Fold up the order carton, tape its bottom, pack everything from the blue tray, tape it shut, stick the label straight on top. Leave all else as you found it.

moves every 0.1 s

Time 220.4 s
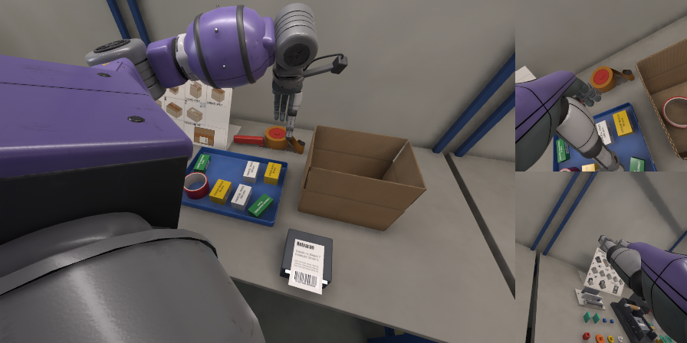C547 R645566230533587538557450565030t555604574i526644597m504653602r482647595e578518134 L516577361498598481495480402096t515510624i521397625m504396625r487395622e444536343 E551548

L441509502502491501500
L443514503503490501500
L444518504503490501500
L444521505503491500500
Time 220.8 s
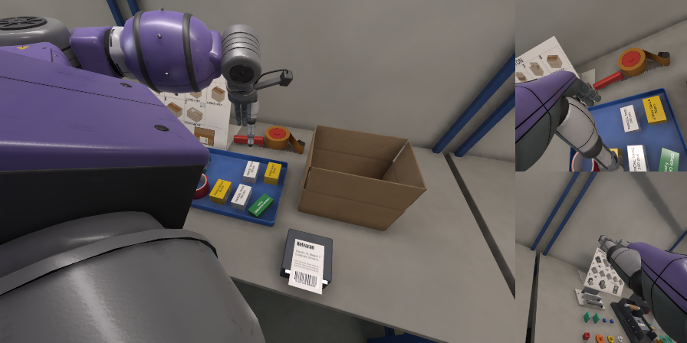C547 R645566230533587538557450565030t555604574i526644597m504653602r482647595e578518134 L492583363500599485509485402096t515510624i521397625m504396625r487395622e422527332 E551548

L447526508503492500500e467478470
L448532512503492500500
L450535509502492500500
L450536497502492501500
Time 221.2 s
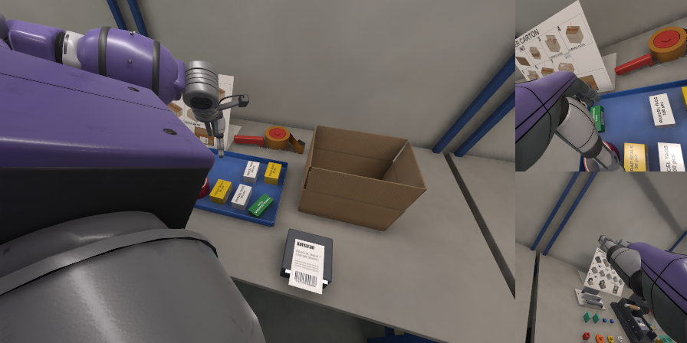C547 R645566230533587537557450565030t555604574i526644597m504653602r482647595e578518134 L470597367502599488521488403096t515510624i521396625m504396625r487395622e411518320 E551548

L454537490503493501500
L457540490503493500500
L462542495502493500500
L463546499502494500500
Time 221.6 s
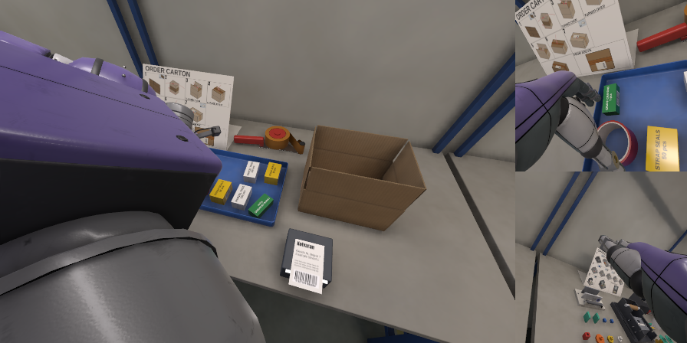C547 R645566230533587538557450565030t555604574i526644597m504653602r482647595e578518134 L452615364503600492531492405096t515510624i521396625m504396625r487395622e408515317 E551548

L473537500502496500500
L487517499e501508502
L497503500
hold
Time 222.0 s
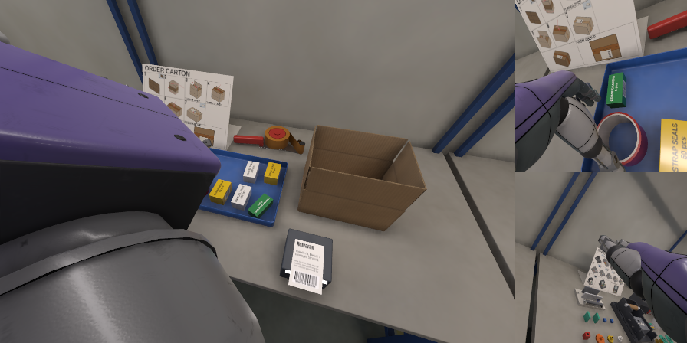C547 R644566230533587537557450565030t555604574i526644597m504653602r482647595e578518134 L446622364503600493533493406096t515510624i521396625m504396625r487395622e408517318 E551548

hold
L500513500500499501500t500502500i500498500m500498500r500498500
L500525500500498501500
L500527501
